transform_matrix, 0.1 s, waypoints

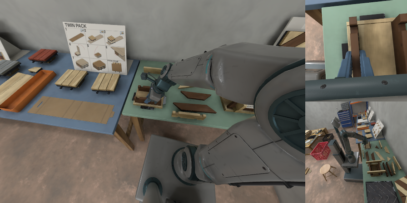R 305 280 850, -4 47 -88, 100 10 0, 13. Base. Camera -8 168 1320, 54 14 -83, 25 -97 0
matrix: -0.086 0.995 -0.044 0.305 0.875 0.097 0.475 0.280 0.477 0.003 -0.879 0.850; gripper: 0.013
base: 0.000 0.000 0.000

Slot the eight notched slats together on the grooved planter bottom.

matrix: -0.094 0.994 -0.047 0.305 0.859 0.105 0.502 0.278 0.504 0.007 -0.864 0.844; gripper: 0.000
